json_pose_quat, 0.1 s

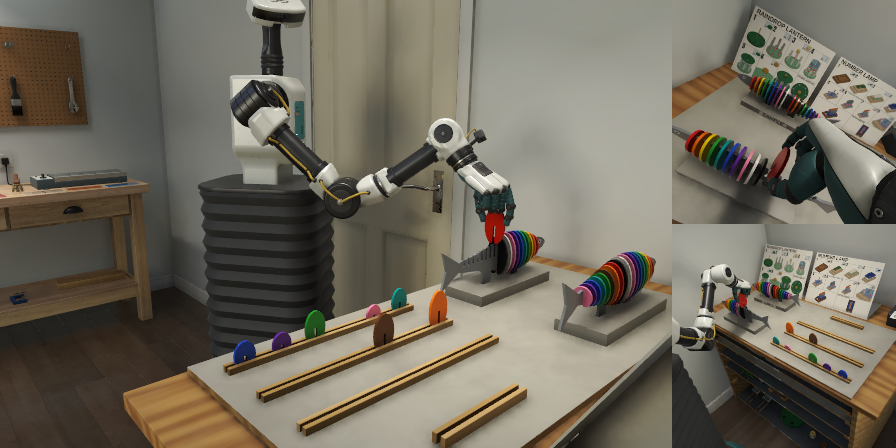R 620 -237 186, 14 16 -98, 80 -60 1, 30, tips 15 16 124, 15 76 125, 6 45 62, -10 43 56, -22 42 51. Base. Camera 565 -1468 439, -25 94 -22, 97 25 -1
{"arm": {"position": [0.620, -0.237, 0.186], "rotation": [0.041, -0.888, -0.448, -0.097], "gripper": 0.030, "thumb": [0.015, 0.016, 0.124], "index": [0.015, 0.076, 0.125], "middle": [0.006, 0.045, 0.062], "ring": [-0.010, 0.043, 0.056], "little": [-0.022, 0.042, 0.051]}, "base": [0.000, 0.000, 0.000]}

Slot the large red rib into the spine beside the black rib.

{"arm": {"position": [0.621, -0.237, 0.164], "rotation": [0.038, -0.887, -0.450, -0.101], "gripper": 0.014, "thumb": [0.015, 0.028, 0.123], "index": [0.016, 0.065, 0.123]}}
